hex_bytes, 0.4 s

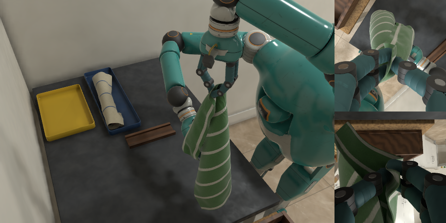R 141 781 632, 45 48 -76, 86 0 51, 0, tips 0 -7 147, 12 4 147, -12 4 148. L 112 443 564, 0 100 0, -86 0 51, 0, tips 0 7 146, 12 -3 147, -12 -4 148. Base. Camera 932, 0 67 74, 100 0 0

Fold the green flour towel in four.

8A080B6008739F57DEFFF80080080080080080080080080088C70C86279E85E56DFFF800800800800800800800800800800800800
